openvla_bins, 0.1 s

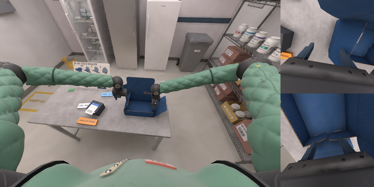R 123 104 867, 0 65 76, 9 -76 64, 73. L -167 49 833, 0 62 78, 100 7 -5, 84. Base. Head 0 49. Camera 813, 0 -66 -76

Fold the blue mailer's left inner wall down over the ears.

128 128 128 128 128 128 167 139 131 134 134 129 128 196 128 128 128 128 128
